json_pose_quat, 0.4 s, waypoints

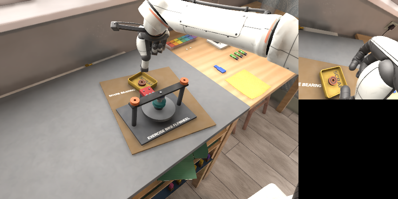R 717 126 142, 1 1 -100, 87 -48 0, 26, tips 23 33 155, 23 99 156, 9 62 105, -14 57 90, -30 55 84. Base. Camera 125 488 641, 59 -40 -70, -50 -86 7
{"arm": {"position": [0.717, 0.126, 0.142], "rotation": [0.001, -0.862, -0.508, -0.006], "gripper": 0.026, "thumb": [0.023, 0.033, 0.155], "index": [0.023, 0.099, 0.156], "middle": [0.009, 0.062, 0.105], "ring": [-0.014, 0.057, 0.090], "little": [-0.030, 0.055, 0.084]}, "base": [0.000, 0.000, 0.000]}

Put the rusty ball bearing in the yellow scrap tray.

{"arm": {"position": [0.694, 0.143, 0.192], "rotation": [0.003, -0.861, -0.508, -0.002], "index": [0.024, 0.100, 0.156], "middle": [0.009, 0.061, 0.105], "ring": [-0.014, 0.057, 0.093], "little": [-0.030, 0.056, 0.085]}}
